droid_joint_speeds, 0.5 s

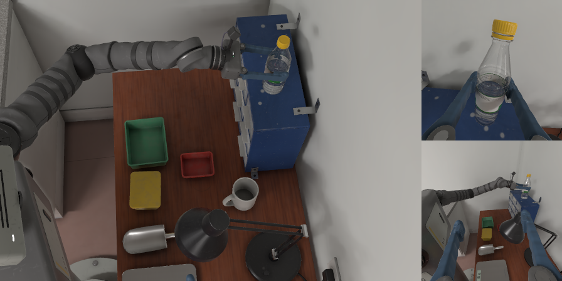R joints 36 49 36 140 -86 105 -31, 281 -217 1312, 34 91 -24, 94 -32 12, 124. L joints 65 44 -50 92 -146 44 14, 795 226 1180, 91 -35 -21, -36 -93 0, 55. Camera 277 -429 2350, 20 40 -90, 92 -39 3

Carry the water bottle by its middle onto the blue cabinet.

[0.00, 0.00, 0.00, 0.00, 0.00, 0.00, 0.00, 0.00, -0.01, 0.00, 0.00, -0.01, 0.00, -0.02, 0.00, 0.63]
